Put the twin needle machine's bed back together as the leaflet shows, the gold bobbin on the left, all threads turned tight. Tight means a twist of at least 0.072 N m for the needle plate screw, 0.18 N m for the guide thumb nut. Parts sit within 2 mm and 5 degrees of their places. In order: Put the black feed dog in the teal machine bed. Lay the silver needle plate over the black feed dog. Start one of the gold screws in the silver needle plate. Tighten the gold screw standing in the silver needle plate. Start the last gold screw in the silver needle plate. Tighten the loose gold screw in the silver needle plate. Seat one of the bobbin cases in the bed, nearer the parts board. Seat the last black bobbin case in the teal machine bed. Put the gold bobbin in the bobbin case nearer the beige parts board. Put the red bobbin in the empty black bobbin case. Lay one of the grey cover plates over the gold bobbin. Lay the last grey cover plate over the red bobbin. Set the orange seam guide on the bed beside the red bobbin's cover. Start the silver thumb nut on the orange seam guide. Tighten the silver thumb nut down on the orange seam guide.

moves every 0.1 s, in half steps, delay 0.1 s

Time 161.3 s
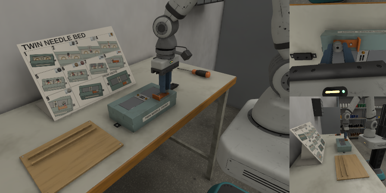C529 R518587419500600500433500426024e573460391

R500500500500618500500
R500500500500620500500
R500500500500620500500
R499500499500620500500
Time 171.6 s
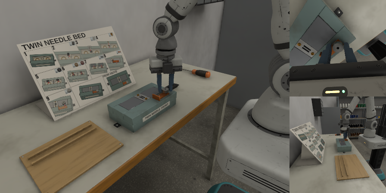C529 R518588419500600500594500534031e573460391

R500500500500380500500
R500498500500380500500
R500498500500380500500
R500500500500380500500
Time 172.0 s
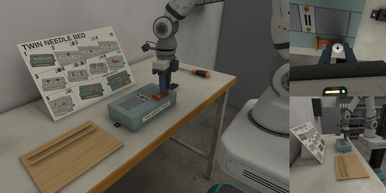C529 R518588419500600500533500595031e573460391

R500500500500380500500
R500500500500380500500
R500500500500378500500
R500500500500378500500
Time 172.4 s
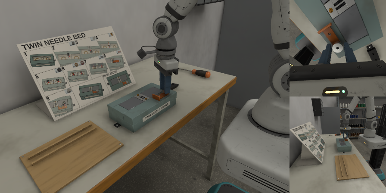C529 R518588419500600500446500584031e573460391

R500500500500380500500
R500500500501380501500
R500500500501380501500
R501498499500380500500
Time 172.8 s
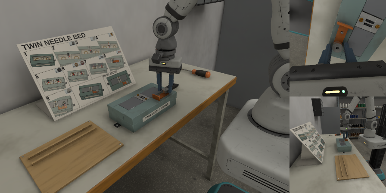C529 R518588419500600500401500511031e573460391

R501498499500380500500
R500500500500380500500
R500500500500388500489
R500500500500428500500
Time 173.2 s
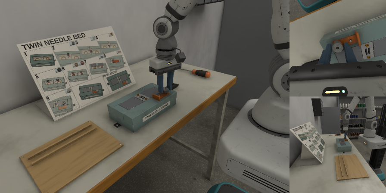C529 R518588419500600500428500431029e573460391

hold
R500500500500496500500
hold
R500500500500500500493
R500500500500500500504
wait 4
R500500500500550500500
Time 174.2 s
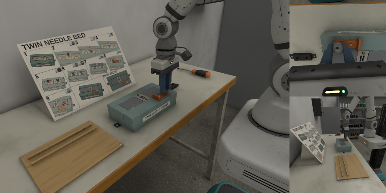C529 R518588419500600500436500423024e573460391

R500500500500600500500
R500500500500618500500
R500500500500620500500
R500500500500620500500
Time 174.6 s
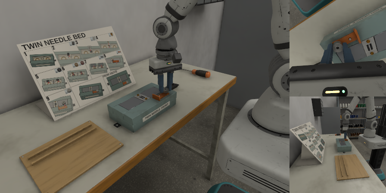C529 R518588419500600500402500481024e573460391

R500500500500620500500
R500500500500622500500
R500500500500622500500
R500500500500620500500
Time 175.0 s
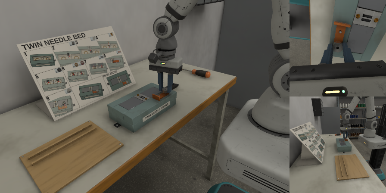C529 R518588419500600500424500565024e573460391

R500500500500620500500
R500500500500620500500
R500500500500620500500
R500500500500622500500
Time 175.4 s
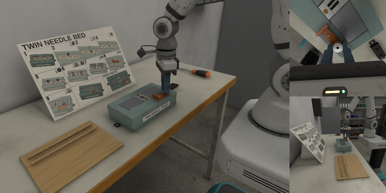C529 R518588419500600500503500600024e573460391

R500500500500622500500
R500500500500620500500
R500500500500620500500
R500500500500620500500
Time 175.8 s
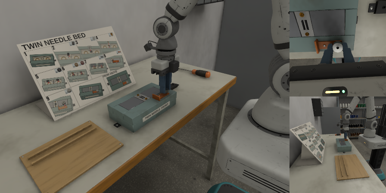C529 R518588419500600500580500560024e573460391

R500500500500620500500
R500500500500622500500
R500500500500622500500
R500500500500620500500
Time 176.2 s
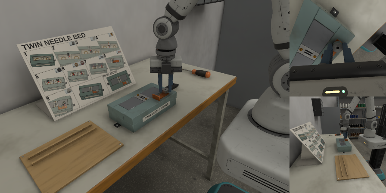C529 R518588419500600500597500474024e573460391

R500500500500620500500
R500500500500622500500
R500500500500622500500
R500500500500620500500
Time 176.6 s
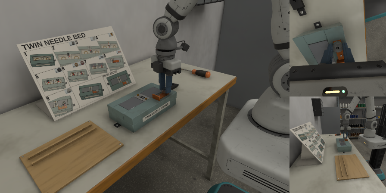C529 R518588419500600500540500408024e573460391

R500500500500612500510
R500500500500570500507
R500500500500526500500
hold
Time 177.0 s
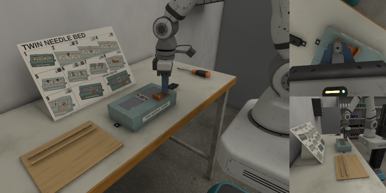C529 R518588419500600500477500403031e573460391

R500500500500492500500
R500498500500454500500
R500498500500414500500
R500500500500394500500
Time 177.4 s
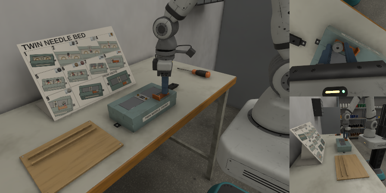C529 R518588419500600500499500400031e573460391

R500500500500390500500
R500500500500390500500
R500500500500390500500
R500500500500390500500
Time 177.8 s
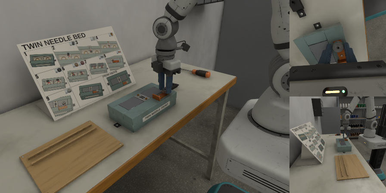C529 R518588419500600500572500431031e573460391

R500500500500390500500
R500498500500392500500
R500498500500392500500
R500500500500390500500
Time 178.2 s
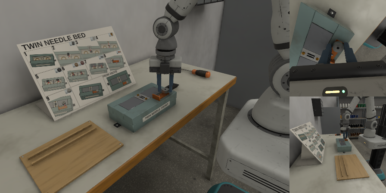C529 R518588419500600500600500505031e573460391

R500500500500390500500
R500500500500390500500
R500500500500390500500
R500500500500390500500
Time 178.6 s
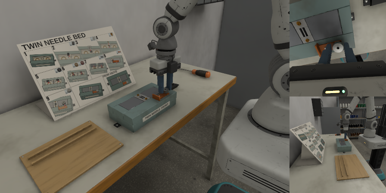C529 R518588419499600500565500576031e573460391

R500500500500390500500
R501500499501390499500
R501500499501390499500
R500500500500390500500
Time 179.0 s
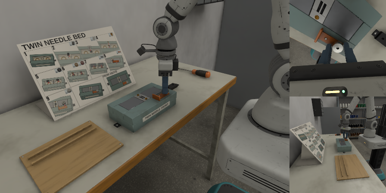C529 R518588418500600500489500599031e573460391

R500498500500398500469
R500498500500436500500
R500500500500476500500
hold
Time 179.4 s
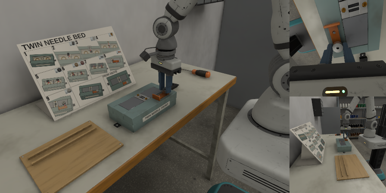C529 R518588418500600500435500576024e573460391

hold
hold
R500500500500546500500
R500500500500592500500
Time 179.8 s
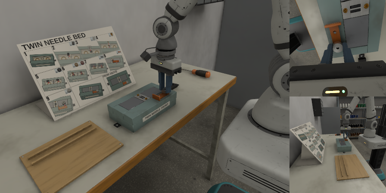C529 R518588418500600500445500584023e573460391

R500500500500610500500
R500500500500610500500
R500500500500612500500
R500500500500612500500
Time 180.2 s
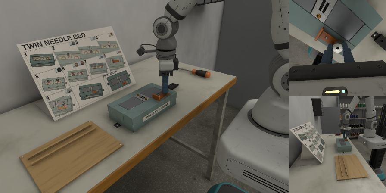C529 R518588419500600500524500597023e573460391

R500500500500610500500
R500500500500610500500
R500500500500612500500
R500500500500612500500
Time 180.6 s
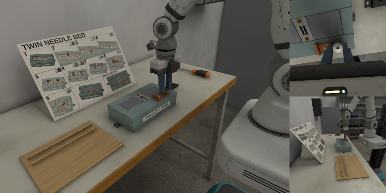C529 R518588419500600500587500548023e573460391

R499500499500610500500
R499500499500610500500
R499500499500612500500
R499500499500612500500
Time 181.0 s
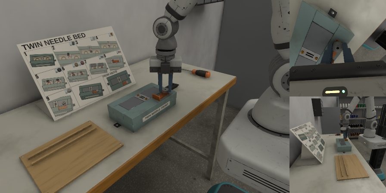C529 R518588419500600500595500469023e573460391

R499500499500612500500
R500500500500606500500
R500500500501568501500
hold
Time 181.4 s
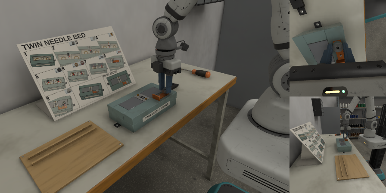C529 R518588419500600500554500416025e573460391

R500500500500504500500
hold
R500500500500504500500
R500500500500526500500
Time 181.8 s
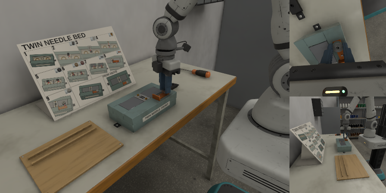C529 R518588419500600500551500414024e573460391

R500500500500550500500
R500500500500562500500
R500498500500564500500
R500498500500540500500
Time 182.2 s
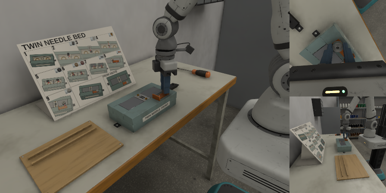C529 R518588419500600500513500401025e573460391

R500500500500516500500
hold
hold
R500500500500500500510
R500500500500500500506
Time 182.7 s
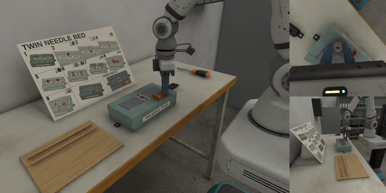C529 R518588419500600500506500400025e573460391

hold
hold
R500496500
R500486500
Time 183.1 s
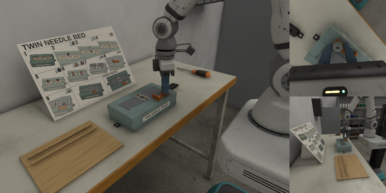C529 R518588419500600500506500400031e573460391

R500470500
R501450499
R503434497
R507418493
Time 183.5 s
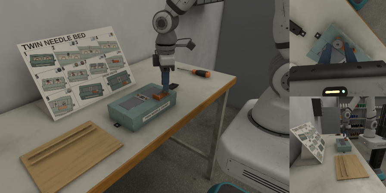C529 R518580418500600500506500400031e580458387

R512410489500500500530
R516416485
R517430483
R512448487
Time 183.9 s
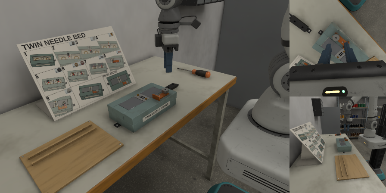C529 R521562416500600500506500400041e593455381

R509464492
R504482496
hold
R500500500
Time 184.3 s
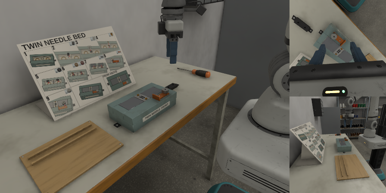C529 R522556414500600500506500400061e597455379

hold
hold
hold
hold
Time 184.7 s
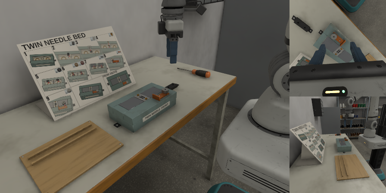C529 R522556414500600500506500400061e597455379

hold
hold
hold
hold
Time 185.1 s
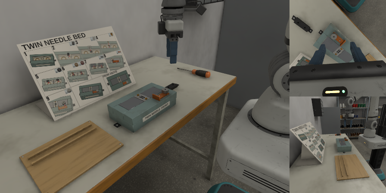C529 R522556414500600500506500400061e597455379

done
